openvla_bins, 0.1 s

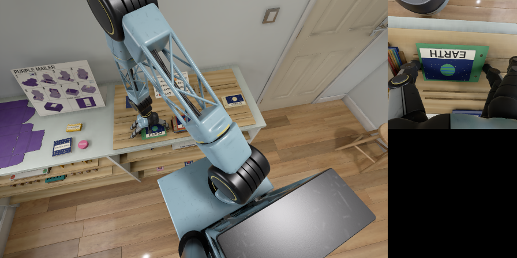R -251 4 1035, 0 48 88, -98 17 -10, 149, tips 0 -88 175, 30 124 157, 0 84 177, -30 125 157. Camera 939, 0 -49 -87

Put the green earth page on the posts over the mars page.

128 124 122 128 128 128 222 128 128 128 128 127 129 128 128 128 128 127 129
